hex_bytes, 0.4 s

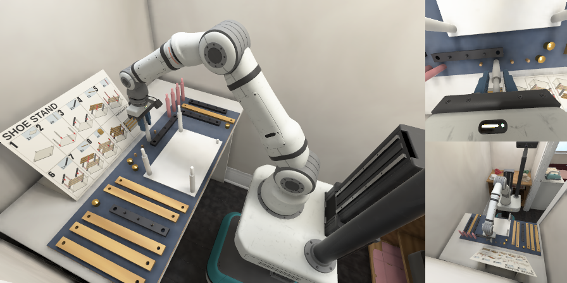R -245 610 635, 0 100 0, -37 0 -93, 31. Base. Camera 1572, 4 74 67, 100 -6 0

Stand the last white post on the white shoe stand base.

7FC80085C800809800E8C800800800
